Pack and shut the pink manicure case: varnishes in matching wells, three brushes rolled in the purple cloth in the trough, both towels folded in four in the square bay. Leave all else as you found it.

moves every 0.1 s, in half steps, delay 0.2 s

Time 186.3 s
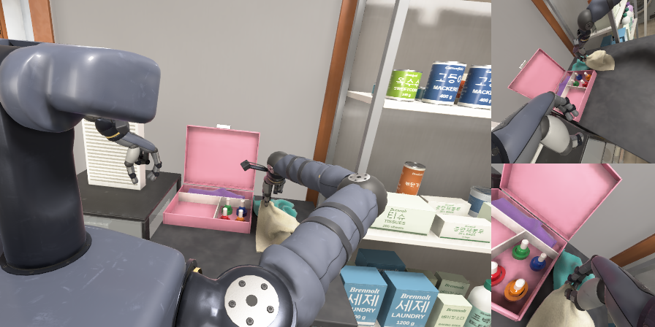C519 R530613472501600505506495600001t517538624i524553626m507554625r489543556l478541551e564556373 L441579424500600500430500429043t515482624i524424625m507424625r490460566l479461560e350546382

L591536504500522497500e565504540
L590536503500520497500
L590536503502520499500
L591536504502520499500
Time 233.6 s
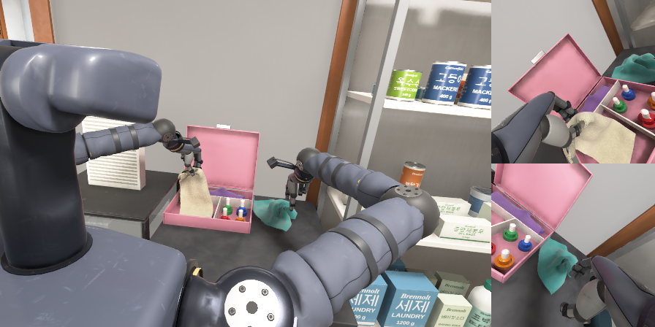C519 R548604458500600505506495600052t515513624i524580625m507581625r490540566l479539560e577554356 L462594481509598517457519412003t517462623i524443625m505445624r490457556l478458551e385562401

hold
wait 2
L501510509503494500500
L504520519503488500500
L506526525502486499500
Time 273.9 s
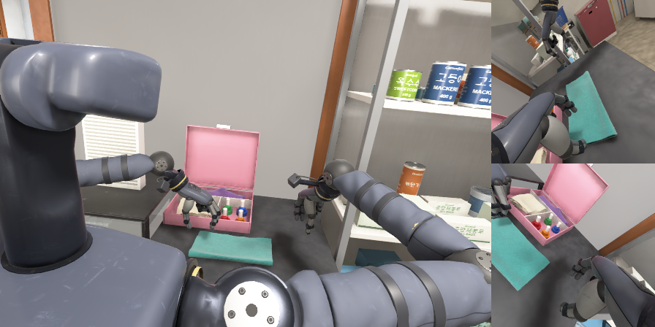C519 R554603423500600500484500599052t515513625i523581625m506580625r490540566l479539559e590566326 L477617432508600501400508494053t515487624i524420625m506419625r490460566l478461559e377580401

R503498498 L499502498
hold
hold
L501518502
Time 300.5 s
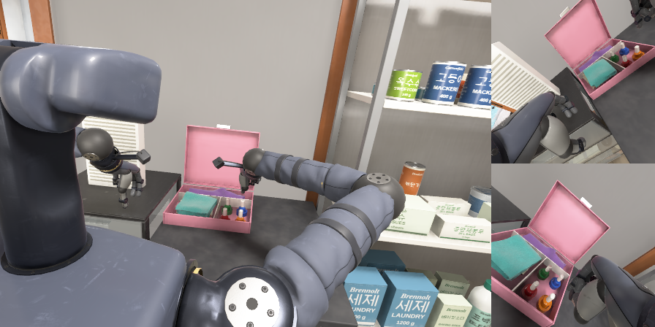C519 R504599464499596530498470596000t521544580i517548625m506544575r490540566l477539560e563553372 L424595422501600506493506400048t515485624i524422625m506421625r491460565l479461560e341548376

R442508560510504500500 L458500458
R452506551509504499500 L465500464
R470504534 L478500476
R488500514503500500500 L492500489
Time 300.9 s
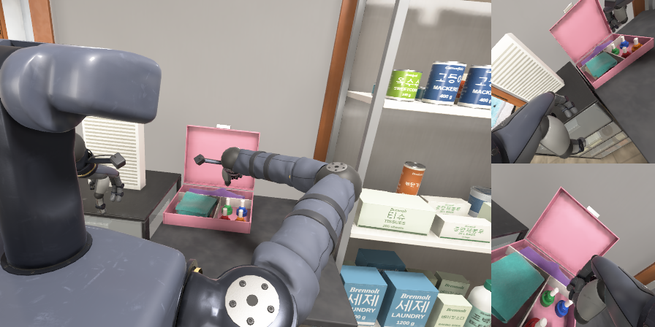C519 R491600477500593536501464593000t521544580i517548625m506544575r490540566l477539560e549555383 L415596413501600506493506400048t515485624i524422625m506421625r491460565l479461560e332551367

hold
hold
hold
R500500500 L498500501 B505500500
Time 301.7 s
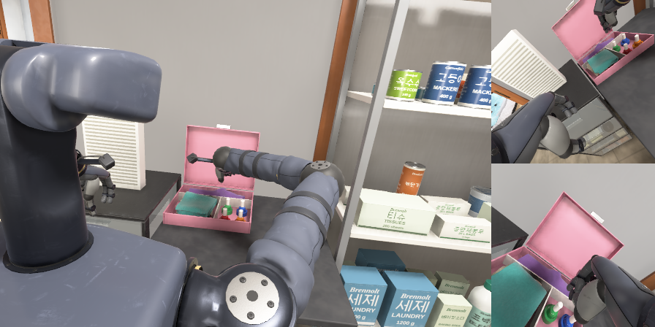C519 R487600484500593538500462593000t521544580i517548625m506544575r490540566l477539560e547556391 L412595414500600506494506400048t515485624i524422625m506421625r491460565l479461560e331552371

hold
hold
hold
hold
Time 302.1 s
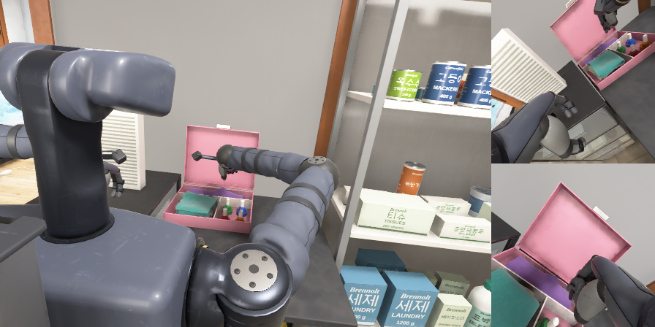C519 R490601491500593537501463593000t521544580i517548625m506544575r490540566l477539560e548556394 L414596422500600505493505400048t515485624i524422625m506421625r491460565l479461560e332552376

hold
hold
hold
hold
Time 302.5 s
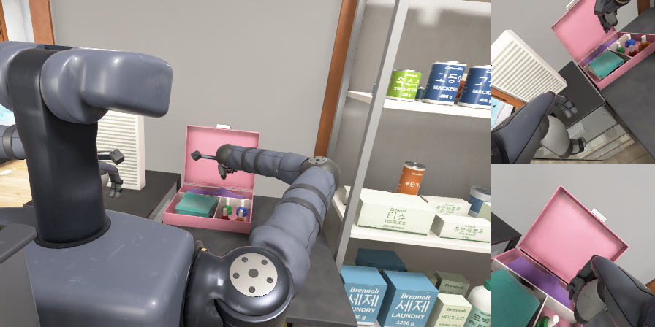C519 R489601491500593537501463593000t521544580i517548625m506544575r490540566l477539560e548556394 L413596421500600505493505400048t515485624i524422625m506421625r491460565l479461560e332552376

hold
R501512522
R500522542
R498528553
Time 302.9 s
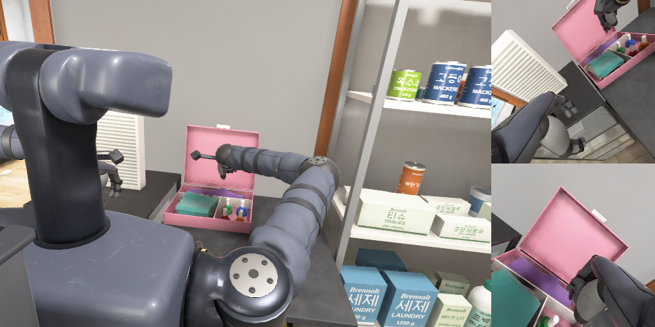C519 R489601491500593537501463593000t521544580i517548625m506544575r490540566l477539560e547556395 L413596421500600505493505400048t515485624i524422625m506421625r491460565l479461560e332552376

R498530556
R499532557
R500532556e452524522
R502534548
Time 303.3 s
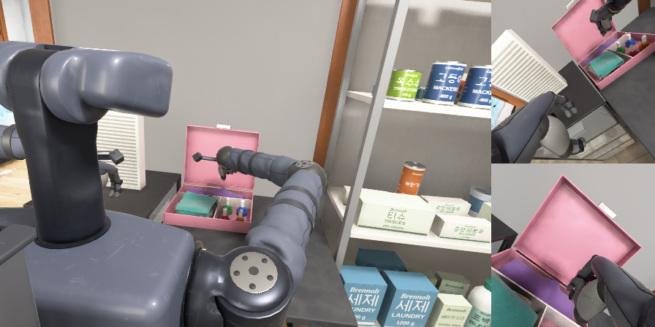C519 R489607502500593537501463593000t521544580i517548625m506544575r490540566l477539560e538563400 L413596421500600505493505400048t515485624i524422625m506421625r491460565l479461560e332552376

R500536539
R501538533
R502538528
R503534518
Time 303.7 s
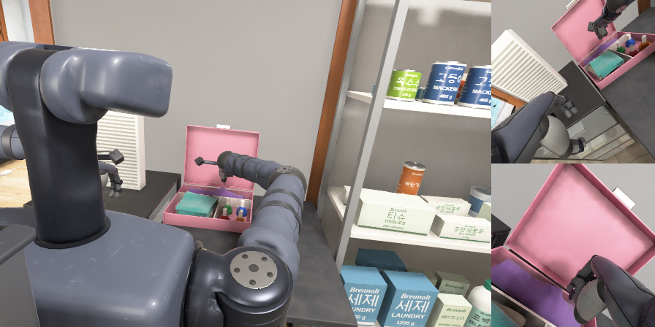C519 R489615512500593537501463593000t521544580i517548625m506544575r490540566l477539560e529569404 L413596421500600505493505400048t515485624i524422625m506421625r491460565l479461560e332552376

R501530509
R500528503
R500524500
R500522497
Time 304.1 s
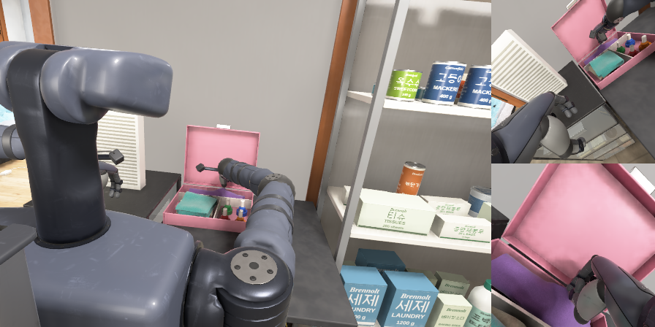C519 R489622516500593537501463593000t521544580i517548625m506544575r490540566l477539560e526574405 L413596421500600505493505400048t515485624i524422625m506421625r491460565l479461560e332552376

R500520497
R500518497
R500516497
R500510497
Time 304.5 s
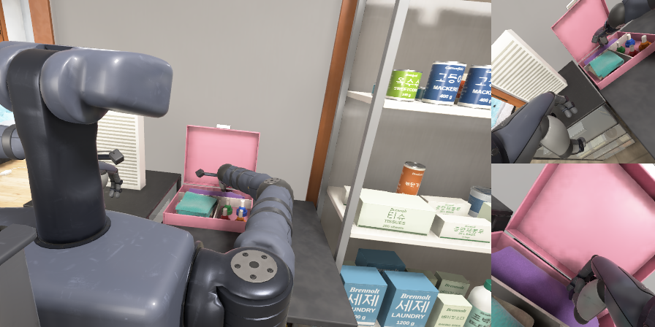C519 R489627515500593537501463593000t521544580i517548625m506544575r490540566l477539560e526576405 L413596421500600505493505400048t515485624i524422625m506421625r491460565l479461560e332552376

hold
R500500500
hold
R500496500
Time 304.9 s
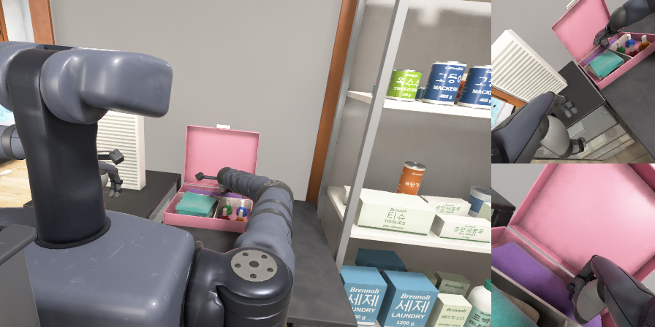C519 R489629515500593537501463593000t521544580i517548625m506544575r490540566l477539560e526577405 L413596421500600505493505400048t515485624i524422625m506421625r491460565l479461560e332552376

R500482500
R500464497e506474498 Le500500500
R500452493503500500500e515466497
R498446490506502498500e518466495
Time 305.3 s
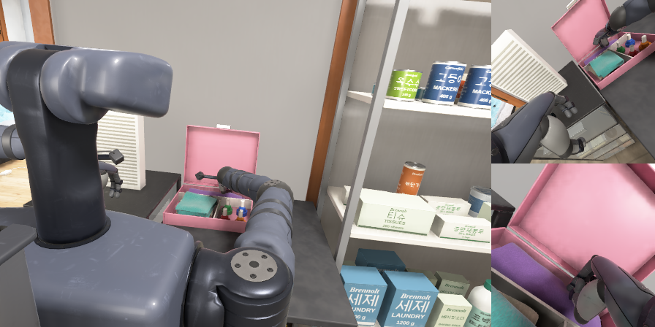C519 R489626515500593537501463593000t521544580i517548625m506544575r490540566l477539560e527574404 L413596421500600505493505400048t515485624i524422625m506421625r491460565l479461560e332552376

R493440483512502499500e527464490
R487432475517502500500
R486428470520502501500
R486426470522502499500
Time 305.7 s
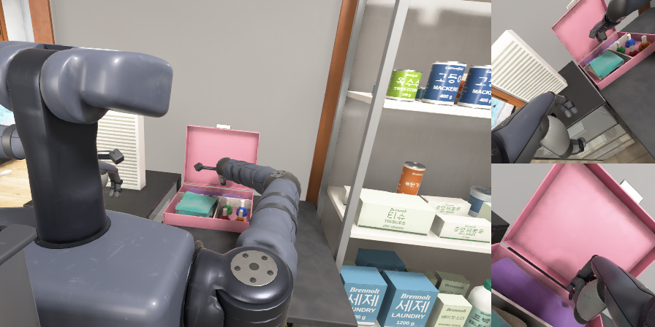C519 R488614512501590543502457590000t521544580i517548625m506544575r490540566l477539560e533567403 L413596421500600505493505400048t515485624i524422625m506421625r491460565l479461560e332552376

R486424473523502498500
R482420478526502499500e517476490
R482420481526502499500e510472490
R481418484526504499500e503474493
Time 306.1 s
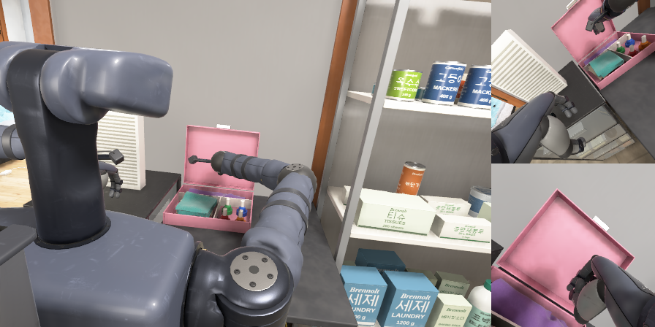C519 R485597507503581558503442581000t521544580i517548625m506544575r490540566l477539560e539561400 L413596421500600505493505400048t515485624i524422625m506421625r491460565l479461560e332552376

R485428486523504498500
R488442489519502499500
R494468495510502500500
R499488498
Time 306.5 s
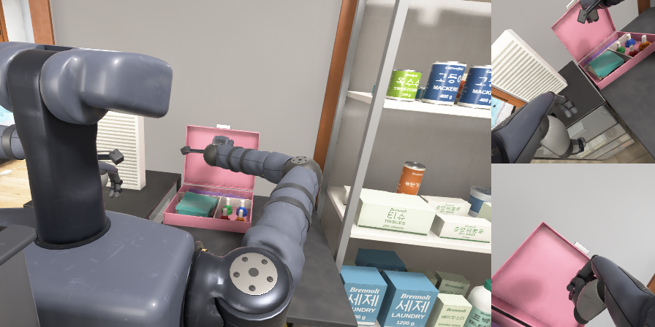C519 R481580504505569572504428569000t521544580i517548625m506544575r490540566l477539560e539557399 L413596421500600505493505400048t515485624i524422625m506421625r491460565l479461560e332552375

hold
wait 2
Rt500500508i499508502m500500504
Rt498492529i500527504m499503521
Rt496468543i502542503m499525542l501500500
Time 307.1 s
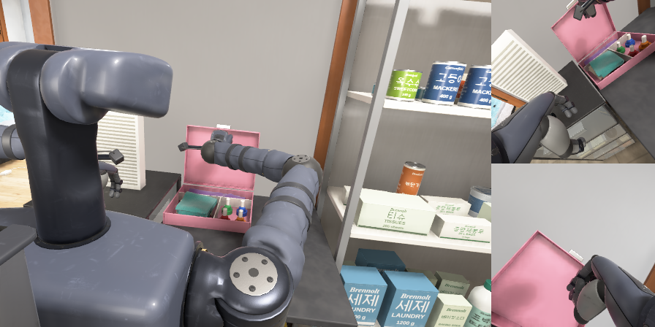C519 R481577503505567574505426567000t521544580i517548625m506544575r490540566l477539560e539557399 L413596421500600505493505400048t515485624i524422625m506421625r491460565l479461560e332552376

Rt495449533i504545498m500548543
Rt496455514m501557527l501500500
Rt498472500i503516496m501534509
Ri504509497m501519500
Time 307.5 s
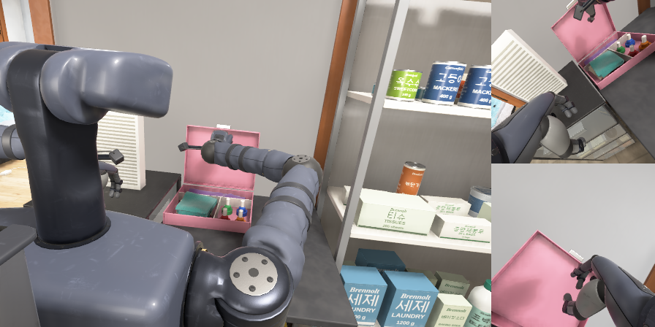C519 R481577504505567574505426567064t516506625i519595627m505577622r490540566l478539560e539557399 L413596421500600505493505400048t515485624i524422625m506421625r491460565l479461560e332552375

Rt500495499
Ri502503499
Rt500501500i501501500m500499500
R499490506502500499500t500509501i501493500m500490500
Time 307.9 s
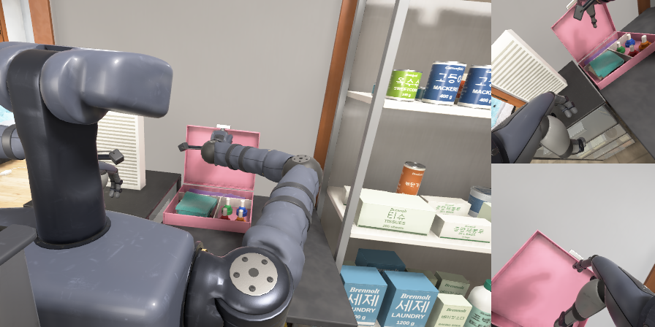C519 R481577503505567574505426567096t515488623i523602625m506605625r490540566l478539560e539557399 L413596421500600505493505400048t515485624i524422625m506421625r491460565l479461560e332552376

R500476514t500513501i500489500m500487500
R501464522503500500500t500515501i500489500m500488500
R500462524t500513500i500490499m500488500e481484504
R501462526t500513500i500488500m500488500e480482502
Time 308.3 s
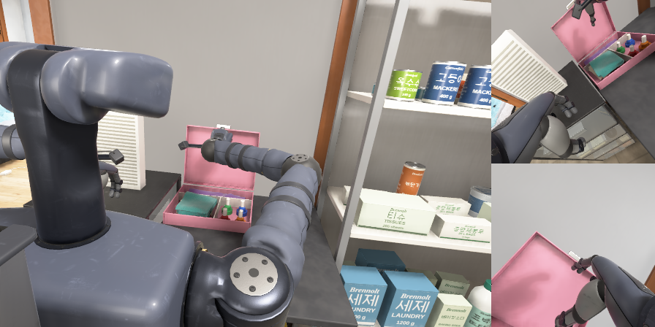C519 R481574506505567574504425566081t515498624i524594626m506595625r490540566l478539560e537556399 L413596421500600505493505400048t515485624i524422625m506421625r491460565l479461560e332552375

R501460526503500500500t500513500i500488500m500488500e480484502
R500460524t500511500i500489500m500489500
R501462526502500499500t500508500i500496500m500497500r500500499l501500499
R501466526502500499500t499500500i500497500m500497500r501500500l501500500
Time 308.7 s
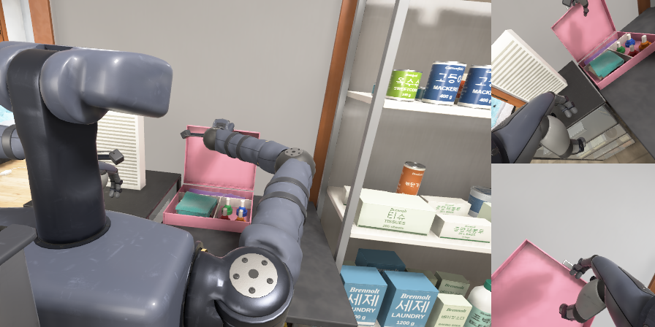C519 R481565511505566575505424565050t515514624i524580625m506580625r490540566l478539560e533552400 L413596421500600505493505400048t515485624i524422625m506421625r491460565l479461560e332551376

R502472528503500500500t500504499i500496499m500497499r500501500
R502484528t501517497i499489499m500489498r500501498l500501498
R502496528t501505500i500498500m500498500r499500500l500501500
R501504529t500496501i500503501l500500501
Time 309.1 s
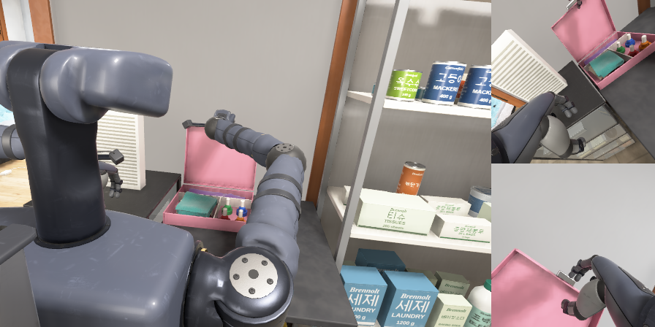C519 R481559517505565576504424565039t515520624i524574625m506575625r490541566l479539559e527552401 L413596421500600505493505400048t515485624i524422625m506421625r491460565l479461560e332552376

R502506530
R501506529r500500501
R502504528
R504504529502500499500t500499500
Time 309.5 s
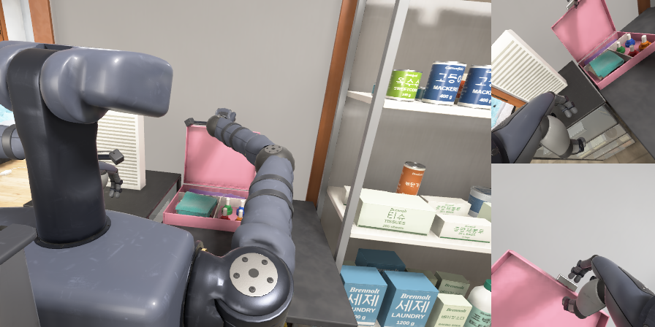C519 R482559524505565576504424565038t515521624i523574626m506574625r490540566l479539560e520554403 L413596421500600505493505400048t515485624i524422625m506421625r491460565l479461560e332552376

R502504530
R500508524
R500512514
R502514506
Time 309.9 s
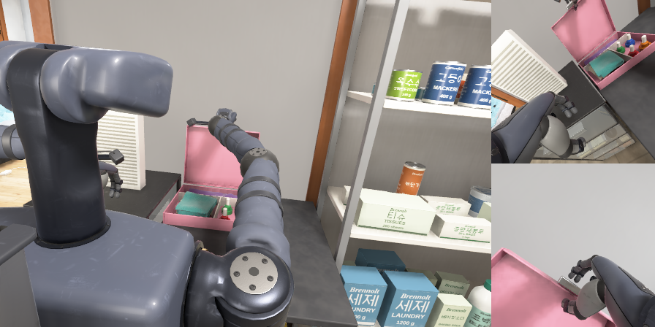C519 R482560530505564576504424564039t515520624i523574626m506574625r490540566l479539560e510558405 L413596421500600505493505400048t515485624i524422625m506421625r491460565l479461560e332551376

R502514499
R500514497
R500514497
R499512498
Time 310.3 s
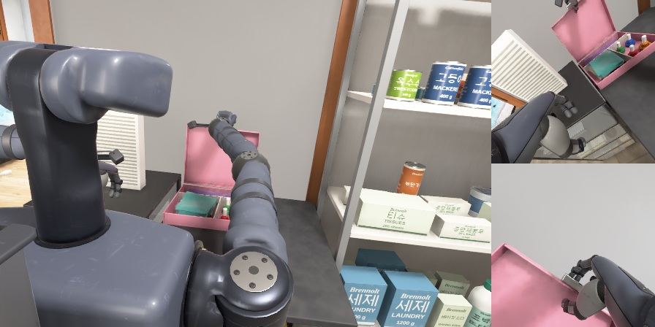C519 R482564531505564576504423564039t515520624i523574626m506574625r490540566l479539560e510560405 L413596421500600505493505400048t515485624i524422625m506421625r491460565l479461560e332552376

hold
hold
hold
hold
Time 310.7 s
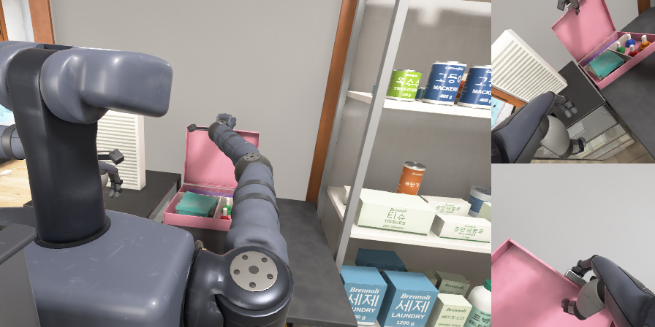C519 R482566531505564576504423564039t515520624i523574626m506574625r490540566l479539560e511560405 L413596421500600505493505400048t515485624i524422625m506421625r491460565l479461560e332552376

R500498490e518488497
R500496483e531482495
R499496478
R498496477
R498498477
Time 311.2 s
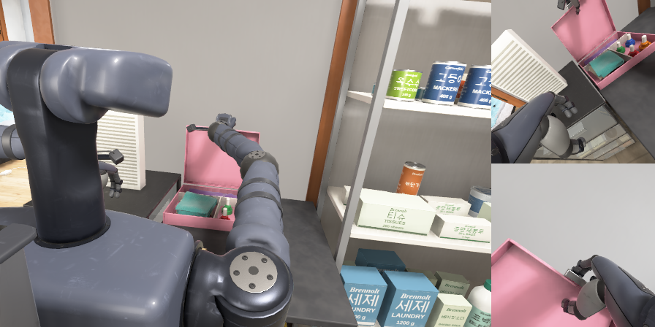C519 R482565528505564577504423564040t515520624i523575626m506574625r490540566l479539560e516558404 L413596421500600505493505400048t515485624i524422625m506421625r491460565l479461560e332551376

R499498478
R499496478
R498496477
R498498472
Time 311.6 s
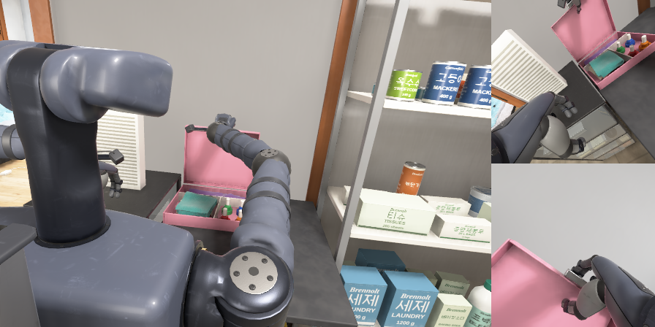C519 R482564523505564577504423564040t515520624i523575626m506574625r490540566l479539560e523556403 L413596421500600505493505400048t515485624i524422625m506421625r491460565l479461560e332551376

R500500468
R499500467e529486489
R497500465e526484489
R497500465
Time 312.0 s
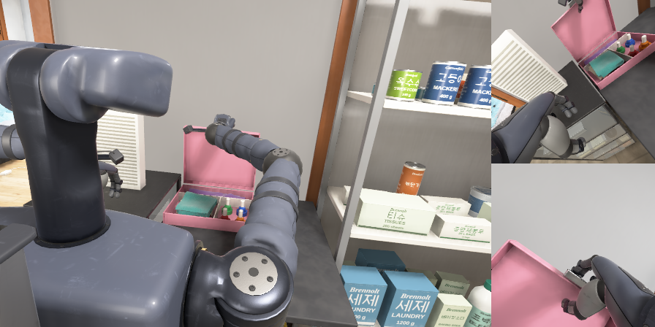C519 R481564517505564577504423564040t515520624i523575626m506574625r490540566l479539560e529554401 L413596421500600505493505400048t515485624i524422625m506421625r491460565l479461560e332552376

R497502465
R498504462
R498506460
R497506458
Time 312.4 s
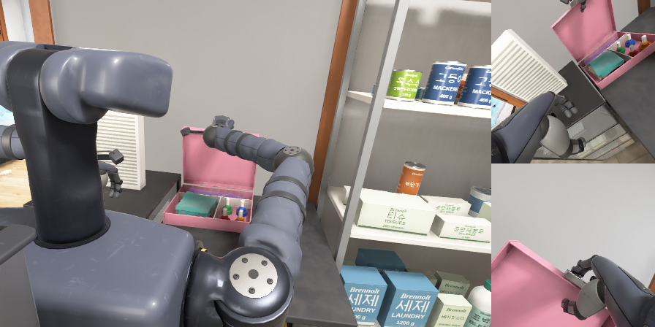C519 R481565509505564577504423564040t515520624i523575626m506574625r490540566l479539560e535552399 L413596421500600505493505400048t515485624i524422625m506421625r491460565l479461560e332552376

R497508458e524490488
R497510458e521488488
R498512460
R497514461
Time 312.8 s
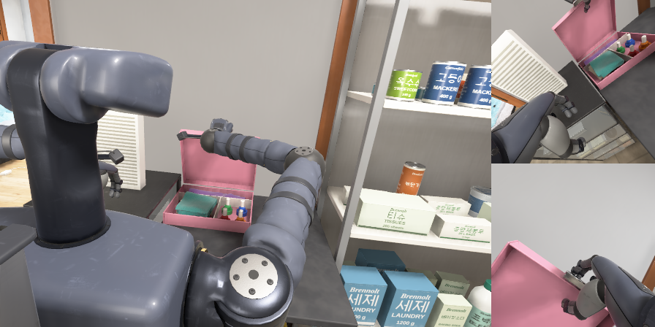C519 R480566500505564577504423564040t515520624i523575626m506575625r490540566l479539560e541551396 L413596421500600505493505400048t515485624i524422625m506421625r491460565l479461560e332552376

R497516461m500500501
R497518461
R497520461
R498522462m501498500e514500492
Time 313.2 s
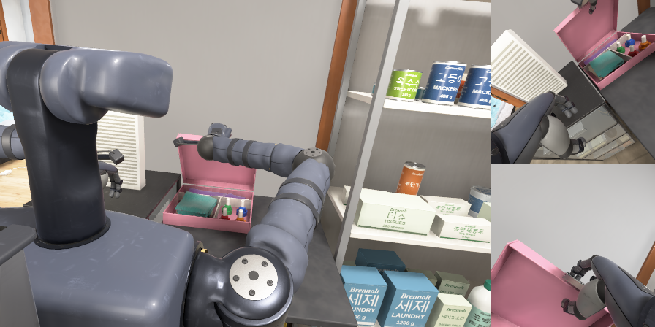C519 R480569491505564577504423564040t515520624i523575626m506576626r490540566l479539560e545551395 L413596421500600505493505400048t515485624i524422625m506421625r491460565l479461560e332552376

R497522465e513500494
R498522470e511502495
R498522472
R498516484m500499500
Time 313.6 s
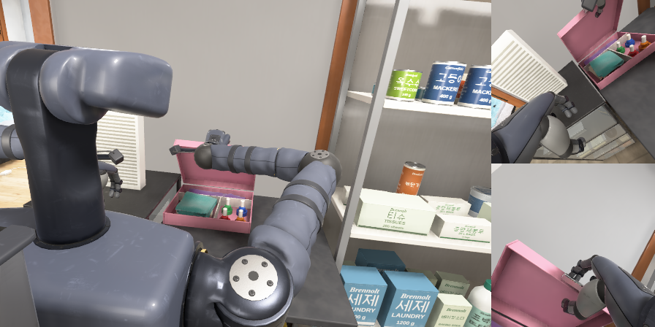C519 R479573482505564577504423563040t515520624i523575626m507574626r490540566l479539560e548552393 L413595421500600505493505400048t515485624i524422625m506421625r491460565l479461560e332552376

hold
Rm499500500
hold
R501502504m500501500
R501496509
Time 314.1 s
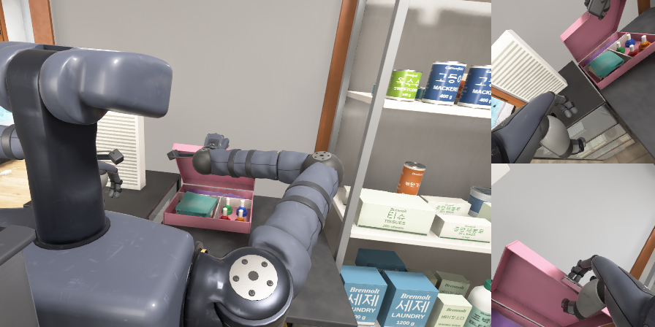C519 R479574480505564577504423564039t515520624i523575626m506573625r490540566l479539560e548552393 L413596420500600505493505400048t515485624i524422625m506421625r491460565l479461560e332552376

R502490516m500502500
R502490520
R502492520
R502502516m500501501
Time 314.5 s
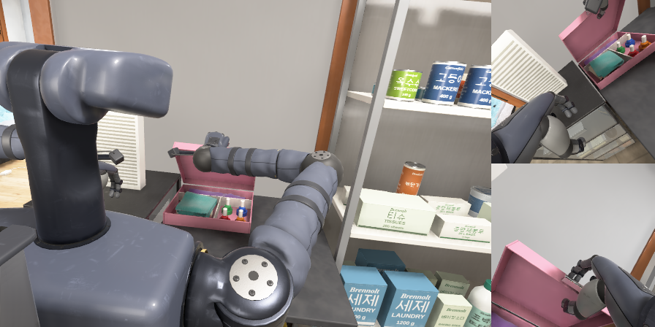C519 R479573483505564577504423564040t515520624i523575626m506574625r490540566l479539560e548552393 L413596421500600505493505400048t515485624i524422625m506421625r491460565l479461560e332552376

R500514510
R501526502m500500501
R499536496i500498500e501508502
R501542487i500497499m500498501
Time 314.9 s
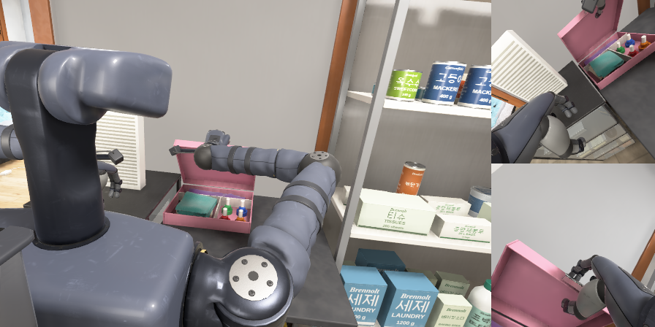C519 R479572484505563578504422563042t515520624i524576626m506577625r490540566l479539560e547553394 L413595420500600506493506400048t515485624i524422625m506421625r491460565l479461560e332552376

R499542481m500497501
R499534474i500498499m500498500
R500528468i501500500m500499500
R499528467i500501501
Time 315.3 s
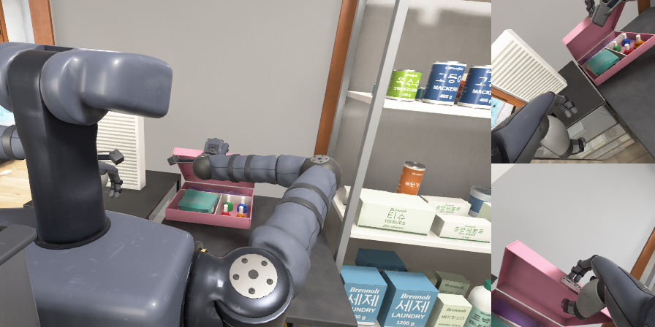C519 R479580479505564577504423564039t515519624i523573625m506573625r490540566l479539560e549555394 L413596421500600505493505400048t515485624i524422625m506421625r491460565l479461560e332552376

R497528468m500501500e504506499
R498530470e503506500
R498530470
R498534472
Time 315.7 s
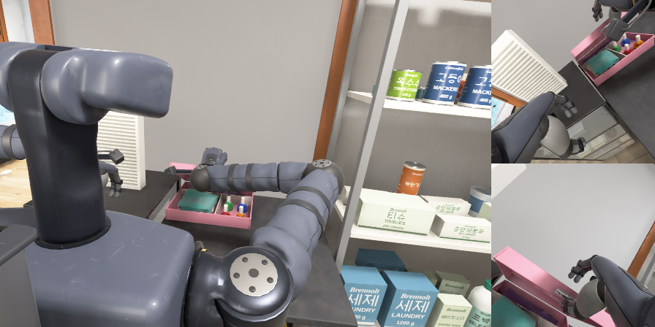C519 R478586472505564577504423564041t515518625i524574626m506574625r490540566l479539560e550557394 L413596421500600505493505400048t515485624i524422625m506421625r491460565l479461560e332551376

R499534474
R500536476t500502500
R498536477e500512503
R498538480
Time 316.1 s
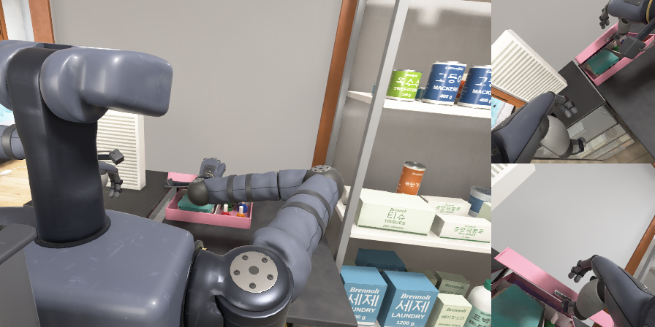C519 R478594466505564577504423564041t515519625i524574626m506574625r490540566l479539560e551562394 L413596421500600505493505400048t515485624i524422625m506421625r491460565l479461560e332551376

R497536482t500500499
R500536486t500499500
R500536486
R498534487
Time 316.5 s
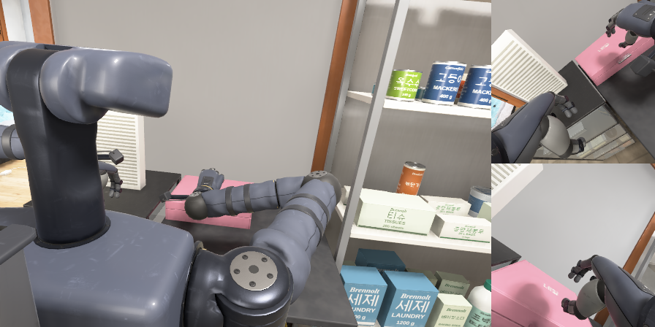C519 R478602463505564577504423564039t515520624i524574626m506574625r490540566l479539560e550566395 L413596421500600505493505400048t515485624i524422625m506421625r491460565l479461560e332552376

R498532490e493514505
R500528493e495510503
R500526493e495512503
R500526493
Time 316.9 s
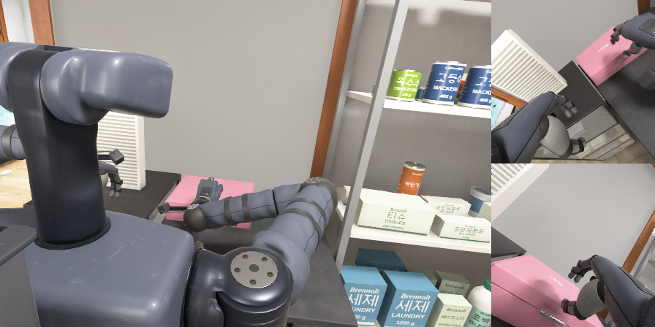C519 R478609460505564577504423564040t515519625i524574626m506574625r490540566l479539560e549569396 L413596421500600505493505400048t515485624i524422625m506421625r491460565l479461560e332552375

R501524494
R500514497
hold
hold
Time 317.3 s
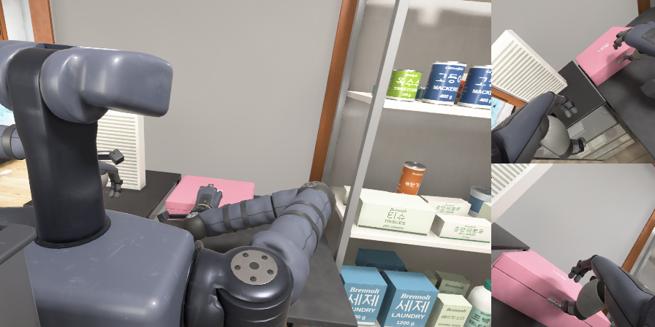C519 R478613459505564577504423564040t515519625i524574626m506574625r490540566l479539560e549572396 L413596421500600505493505400048t515485624i524422625m506421625r491460565l479461560e332551376

hold
R501490512486500500500
R503480525470500502500
R502474528465500503500e509454491
R501474526465500503500
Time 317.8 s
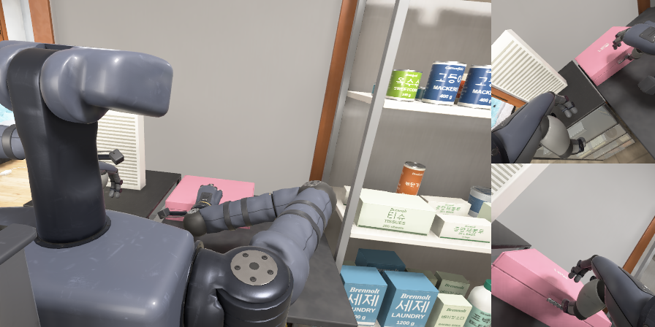C519 R478612461505572569505431572040t515519625i523574626m506574625r490540566l479539560e550569395 L413596421500600505493505400048t515485624i524422625m506421625r491460565l479461560e332551376

R501474526462500502500
R504476529462500502500
R504484534465500503500
R502496538465500503500e482478505
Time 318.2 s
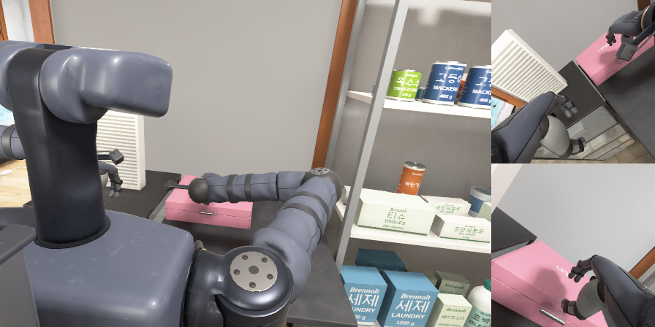C519 R478607467504588547506453588040t515519625i523574626m506574625r490540566l479539560e550561394 L413596421500600505493505400048t515485624i524422625m506421625r491460565l479461560e332552376

R502506540463500504500e477484509
R504510544463500504500e470494514
R504512544465500503500e463498517
R503514542467500501500
